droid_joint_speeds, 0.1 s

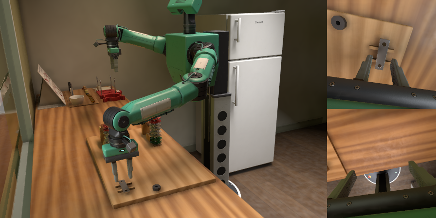R joints 107 32 -90 111 -73 94 -101, 494 -86 310, 0 0 -100, 0 -100 0, 110. L joints 71 58 -69 39 -100 86 -107, 627 725 69, -2 -1 -100, 100 6 -2, 38. Torso joints 686. Base. Camera 768 1620 580, -30 -91 -30, -94 32 -4

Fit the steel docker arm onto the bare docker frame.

[0.00, 0.00, 0.00, 0.00, 0.00, 0.00, 0.00, 0.00, -0.06, -0.04, 0.00, -0.05, 0.01, -0.07, -0.02, 0.65, -0.001, 0.000, 0.000, 0.00]
